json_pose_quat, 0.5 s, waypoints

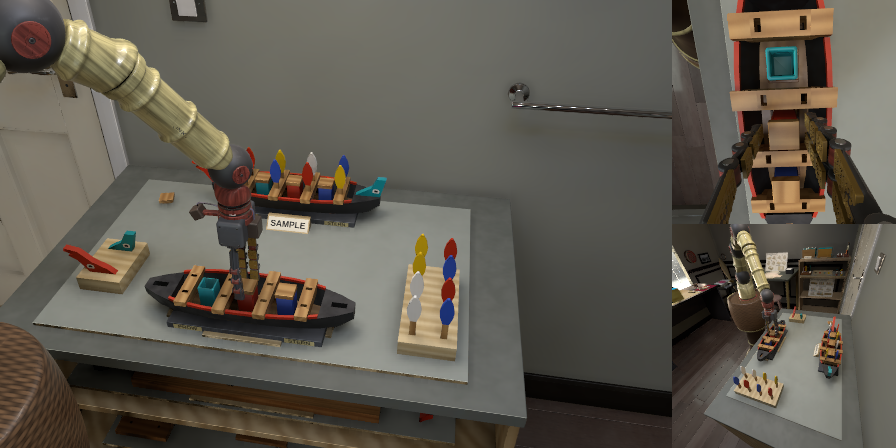R 445 -373 118, -1 1 -100, 100 -1 -1, 54. Base. Camera -464 -735 966, 79 14 -59, 17 -99 -1
{"arm": {"position": [0.445, -0.373, 0.118], "rotation": [0.007, -0.712, -0.702, 0.001], "gripper": 0.054}, "base": [0.000, 0.000, 0.000]}

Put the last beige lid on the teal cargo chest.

{"arm": {"position": [0.496, -0.330, 0.148], "rotation": [0.006, -0.701, -0.713, 0.001]}}
